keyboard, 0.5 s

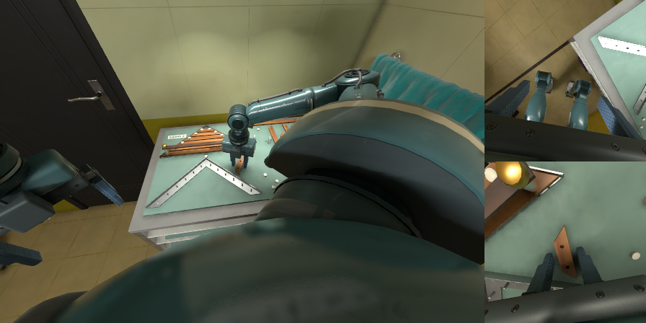R -11 480 417, 0 100 0, 97 0 -23, 37. L -270 266 99, 0 100 0, 63 0 78, 110. Base. Head -51 48. Camera 503, 0 75 67, 100 0 0

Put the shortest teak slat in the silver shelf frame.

R> x37
